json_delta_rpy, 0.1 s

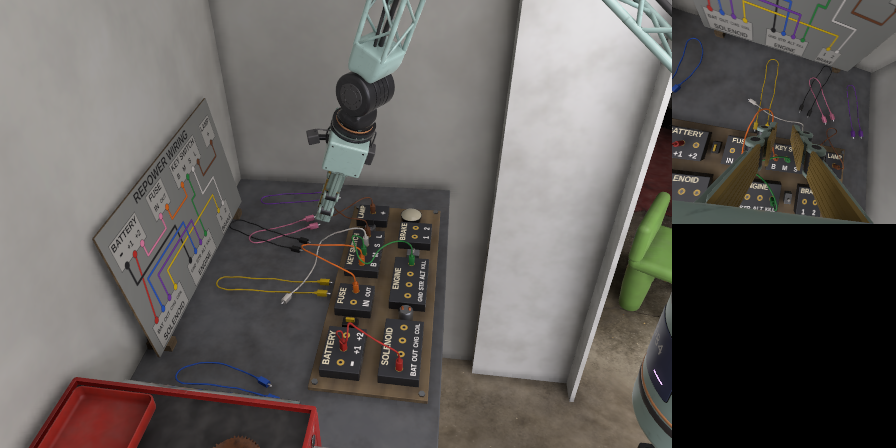R 789 -334 230, 32 -14 -94, 5 -99 16, 29. Base. Camera 528 738 1027, 17 -77 -61, -98 -18 -6

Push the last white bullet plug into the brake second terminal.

{"arm": {"position": {"x": 14.6, "y": 10.5, "z": -2.6}, "rotation": {"roll": 4.1, "pitch": 0.9, "yaw": -6.6}}}
